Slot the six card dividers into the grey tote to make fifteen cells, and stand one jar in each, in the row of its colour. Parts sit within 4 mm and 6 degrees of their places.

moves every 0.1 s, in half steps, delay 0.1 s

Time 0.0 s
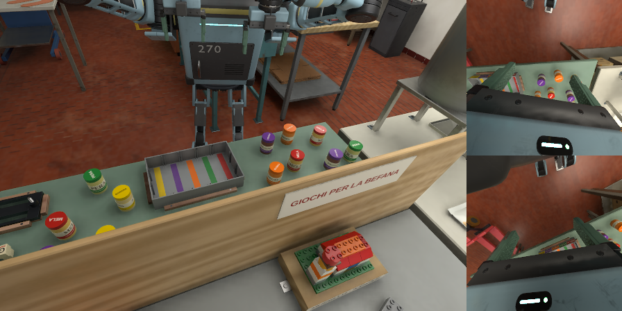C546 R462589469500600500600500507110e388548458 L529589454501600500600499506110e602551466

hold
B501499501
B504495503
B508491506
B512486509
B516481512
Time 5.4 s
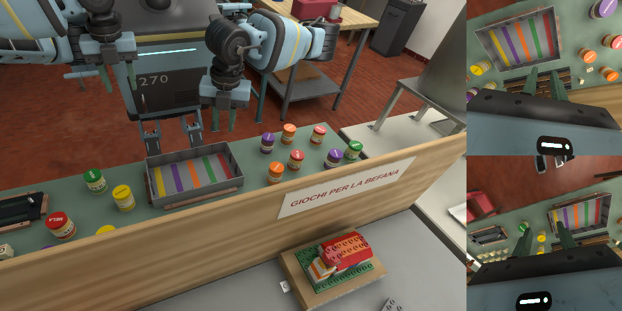C546 R432593390500600500596500526034e361553364 L499606372500600501599500483025e557566419

R494534425500528500500e474528498 L496534439498538499500e474516473
R493538422498530499500e475526500 L496534439497538501500e471516474
R494538425498530499500e480528499 L498532440499538502500e470518475
R495540427500528500500e486528497 L498534440500538500500
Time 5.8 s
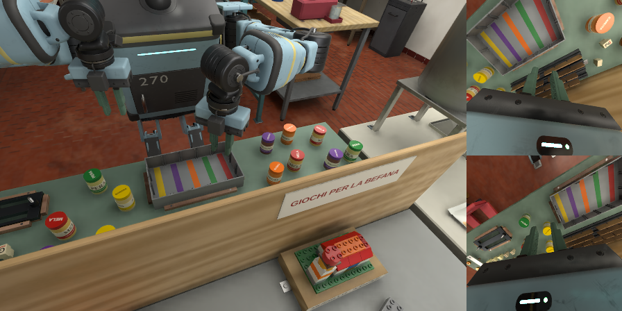C546 R430601373500600500600500505025e356559364 L499614358500600501590501456025e551570413

R496538435500524500500 L496534439498538499500
R495538445498522499500 L496536439498538499500
R497532462497514501500 L496532439498540499500
R499530477499506502500 L498536440498540499500
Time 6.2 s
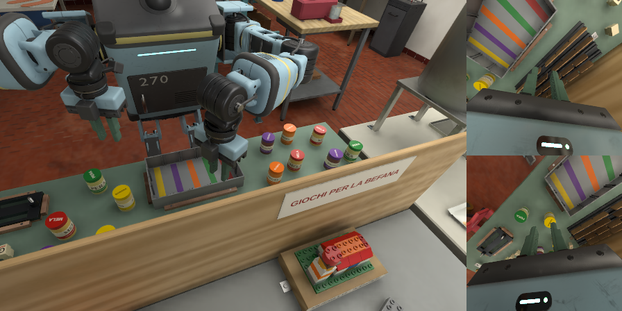C546 R430609362500600500599500490025e354564363 L498621345500600501573501432025e542575407

R500524487 L498536440497538501500
R500518496 L497538442497538501500
R500510500 L496538444498538499500
R499506502 L496538444498538499500
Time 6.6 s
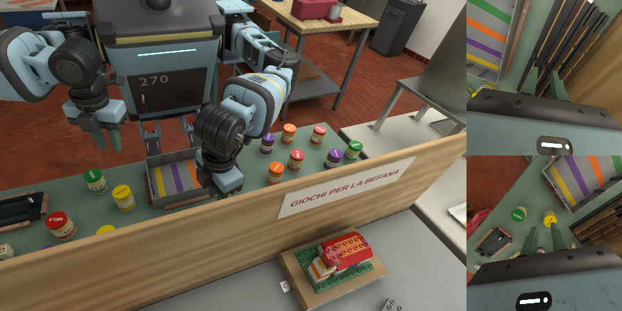C546 R430613360499600500599501489025e354566363 L497628334500600501554501416025e534578403

L497540446498532499500
L497542453498524499500
L498540470498514499500
L499530484
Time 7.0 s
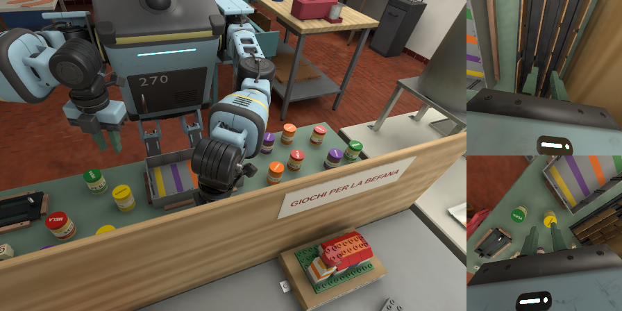C546 R429614360499600500599501489025e354567363 L497638323500600500535501406025e514584398

L501520494
L499510497
L500504500
hold
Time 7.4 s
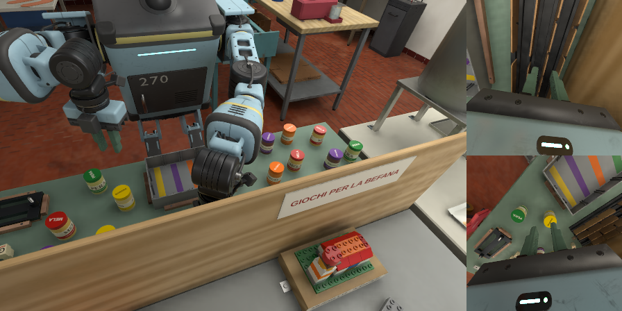C546 R430613360499600500599501489025e354567363 L497641323500600500534500406025e513585398

L500500500
hold
L500500500
L504506502
L508514502
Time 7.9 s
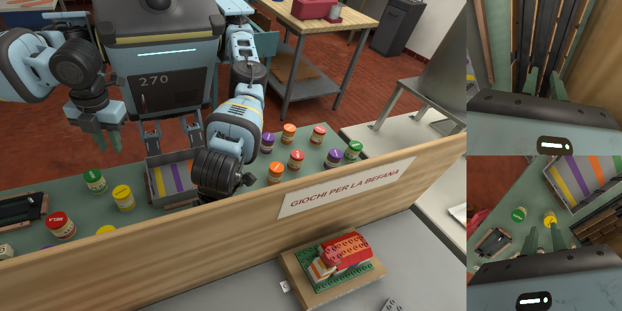C546 R429613360499600500599501489025e354567363 L497641323500600500534500406025e513586398

L508526502
L504534500
L500534500
L500526500
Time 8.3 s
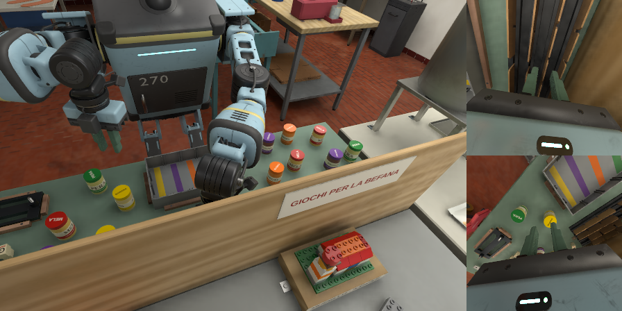C546 R430613360499600500599501489025e354567363 L498647323500600500535500406025e514589398

L500516500
L500508500
hold
hold
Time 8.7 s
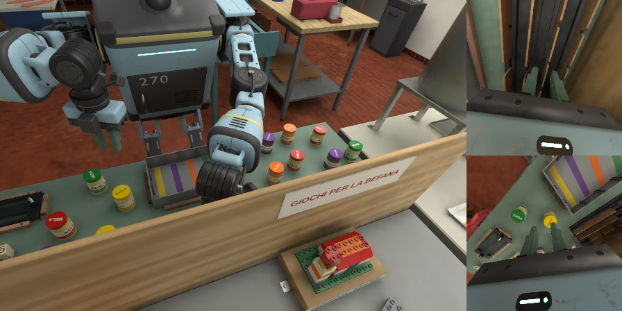C546 R429613360499600500599501489025e354567363 L498650323500600500535500406025e514591398

hold
L500500500500500500475
hold
hold
hold
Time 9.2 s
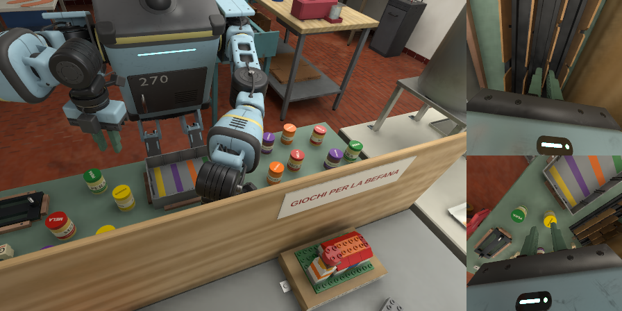C546 R429613360499600500599501489025e354567363 L498650323500600500535500406002e514590398

R503500495498502499500 L500494500
R509504487 L500486500
R520508470498506499500 L500472500
R530514450498514499500 L500458500
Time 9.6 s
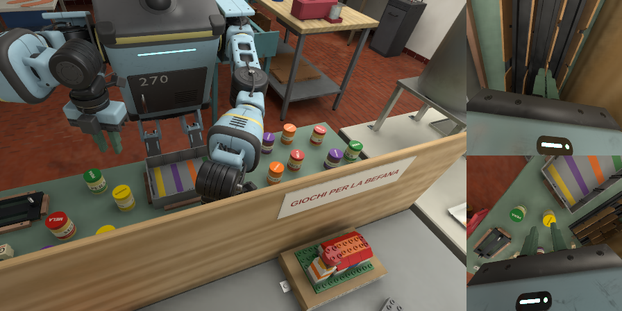C546 R431614358500600499599500488025e356567362 L498648323500600500535500406001e514589398

R539516439496524498500e536500487 L503450511e530466502
R543518430493530496500e539500486 L506448528
R545516431491530495500e546502486 L512454547
R547520436493530496500e546508486 L513468561
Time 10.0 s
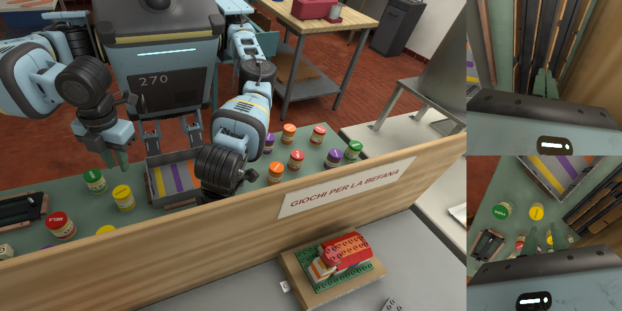C546 R439617345501600496595497470025e364568359 L499637327500600500535499406001e526582400

R548518439494530495500e549504487 L515478571
R554518440492532494500e554508488 L511484583
R566520439492536494500e565508489 L508488592
R574526444492536494500 L500492599
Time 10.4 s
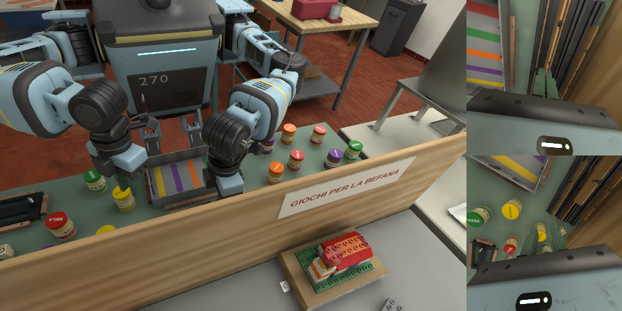C546 R450622331503600491585492449025e377570356 L501633343501600499535499406001e545581408

R581520450491536491500 L488486596
R582522459493536492500 L470490592504500502500
R585522468493536492500 L455490587e521490516
R589522477492536489500 L443490579
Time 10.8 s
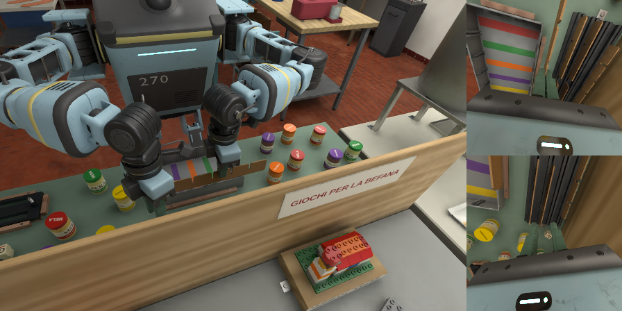C546 R468626321505599485568486428025e395572355 L497630363500600500535500406001e554579414

R592522483492536489500 L434490574
R592522487493536487500 L427494566
R591526489495534488500 L432498557
R579530492496528491500 L443508545
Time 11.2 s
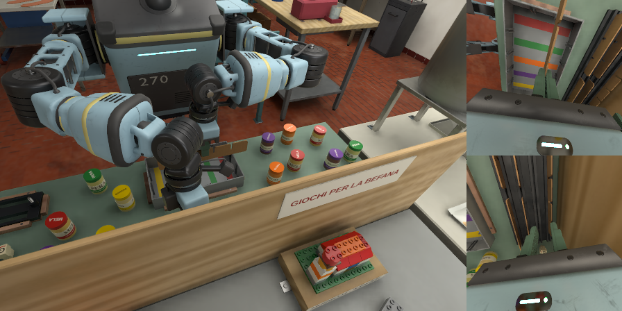C546 R487631317508597479545477414025e415576359 L483629378500600500535500406001e550578411

R566534494497518494500 L458518532
R542534497497510496500 L476524519e486504493
R521530499 L490522506e496506498
R507520499 L497516501
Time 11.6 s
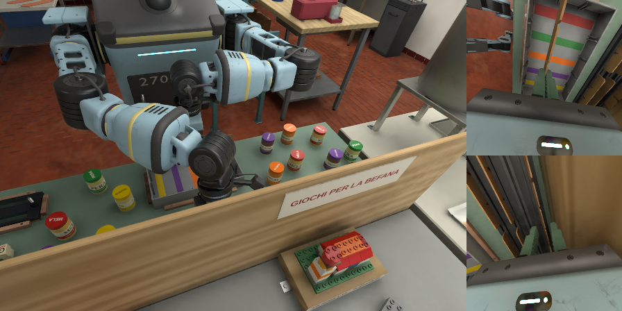C546 R499638316508597476533475409025e426581364 L476632384501600500535500406001e547579409

R500514500
R500504500 L500502500
R500502500
hold
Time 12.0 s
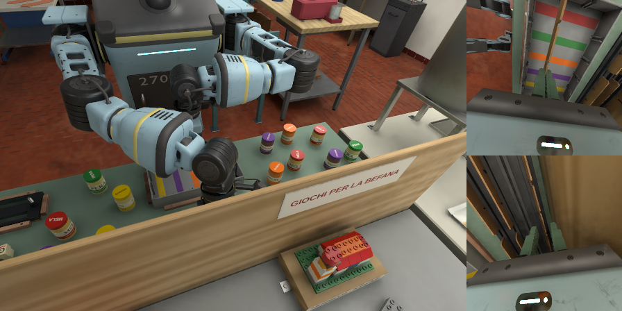C546 R499641316509597476533474409025e426582364 L475634384500600500535500406001e547580409

hold
R501504498 L500506496500500500506
R501510498 L501514494
R502518496500498500500 L500528496
R501522494 L501540498
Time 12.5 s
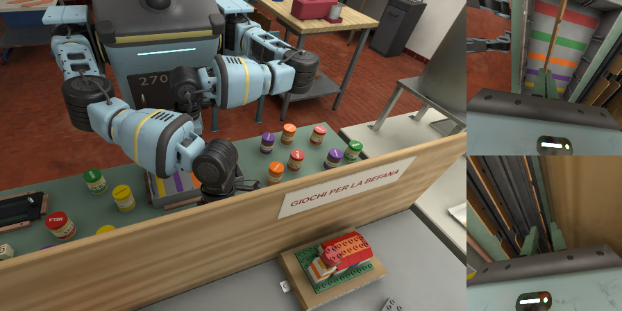C546 R499642316509597476534474409025e427583365 L475636383500600500535500406001e547582409

R501520494500498500500 L500546500
R502516496 L500546500
R501510498 L500542500
R501506498 L502538501
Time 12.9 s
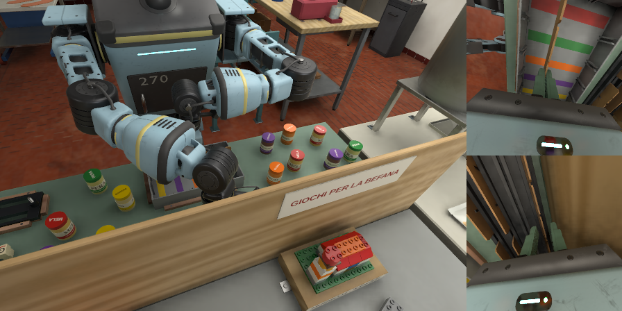C546 R500646315509597476535474410025e428585365 L476646383500600500535500406001e547588409

L500528500
L500520500
hold
hold
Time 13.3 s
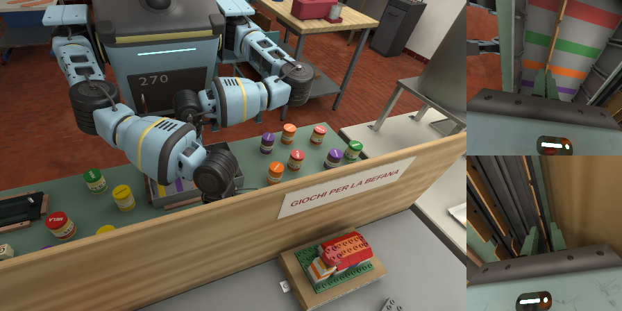C546 R500647314509597476535474410025e428586365 L476651383500600500535500406001e547590409

hold
R500500500500500500496 L500504500500498500524
hold
R501498498500500500496 L500504500500500500500
hold
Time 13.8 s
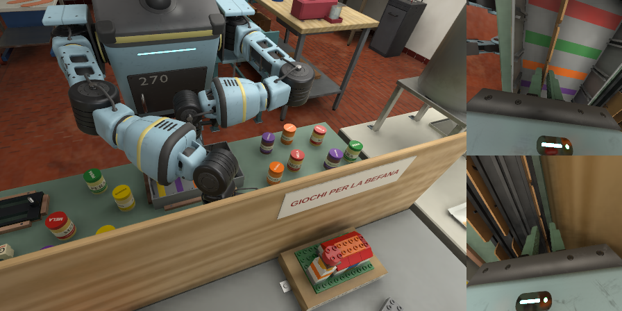C546 R500647314509597476535474410018e428586365 L476652383501600500535500406025e547591409

R500500500500500500496
hold
R498500499500500500497
R500500500
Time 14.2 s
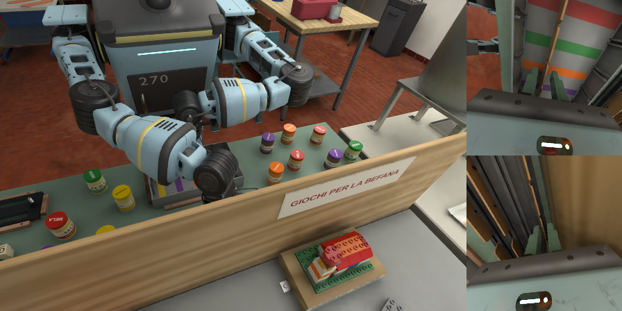C546 R500647314509597476535474410011e428585365 L476652383501600500535500406025e547591409

R500500500500500500497
hold
R500500500500500500497
hold
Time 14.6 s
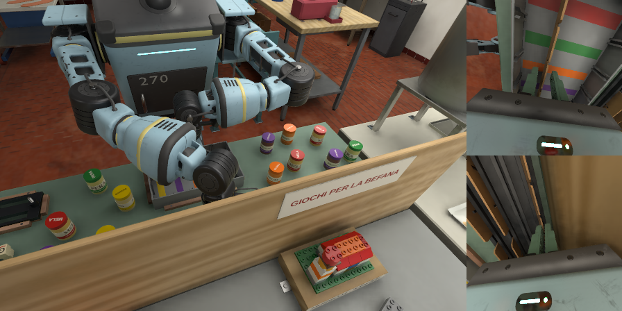C546 R500646314509597476535474410000e428585365 L476652383501600500535500406025e547591409

hold
hold
R500496500 L500494500
R500486500 L500484500
R500474500 L504468497e503476499
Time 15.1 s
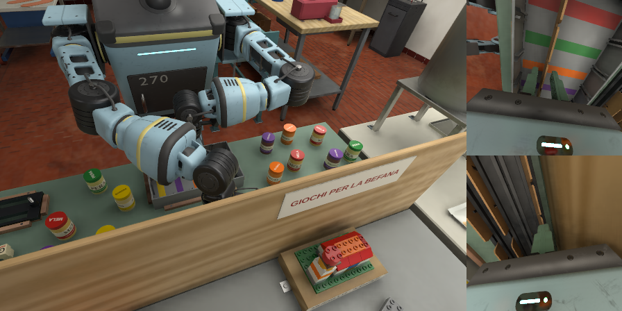C546 R500645314509597476535474410000e428585365 L476650383501600500535500406025e547590409

R499464502 L508452493e504466500
R491452504 L520446479
R477438506502500501500 L542450459
R451440511505500503500 L560464441
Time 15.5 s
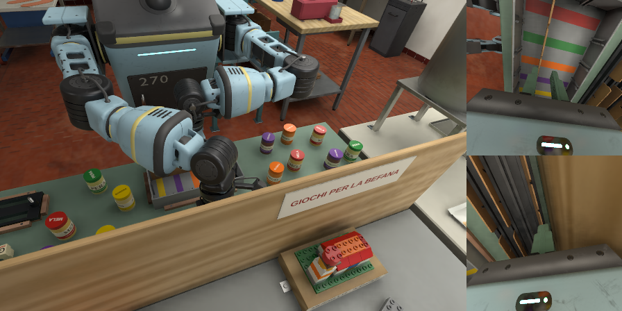C546 R498635315509597476535475410000e424579363 L480640379500600500535500406025e550583411

R422450516508500502500 L571474429
R403468521508500502500 L573484425
R393482523510502503500 L574490424e511490508
R394492530512502504500 L573494425
